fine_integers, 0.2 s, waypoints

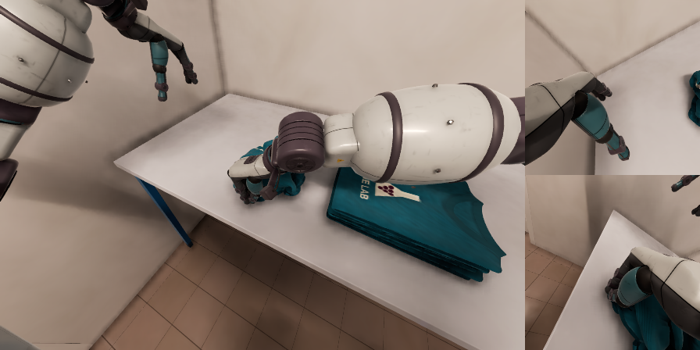R 536 151 21, 1 -1 -100, 31 95 0, 0, tips 19 50 153, 30 59 154, 5 65 153. L 711 427 238, 0 0 -100, -100 0 0, 119, tips 22 14 152, 30 -130 154, 6 -130 154. Base. Head 17 46. Camera 256 24 426, 67 21 -72, 30 -96 0
53553,15089,2086,4856,30943,-80,0,1918,4968,15264,3044,5936,15390,534,6479,15263,71090,42690,23841,22214,-22206,0,11900,2154,1370,15189,2990,-12970,15356,580,-13021,15446,0,0,0,2998,7985

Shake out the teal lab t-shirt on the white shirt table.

53554,15061,2564,4906,30991,-37,0,2616,8289,13693,2780,3712,14276,692,5611,14822,71132,42687,23814,22211,-22204,-3,11900,2154,1370,15189,2990,-12970,15356,580,-13021,15446,1,0,-1,2996,7985
